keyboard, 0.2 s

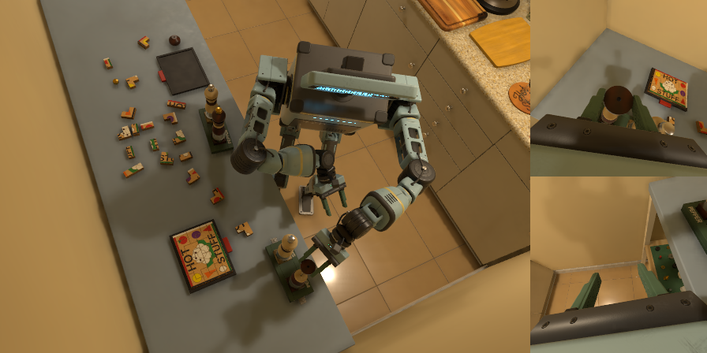R 423 1432 575, 38 64 -67, -87 -1 -50, 65. L 266 1255 305, -60 65 -47, -62 0 78, 47. Base. Camera 1514, 9 90 44, 99 -10 0

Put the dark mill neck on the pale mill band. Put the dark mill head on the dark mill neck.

L> a2 f7 s1 x5
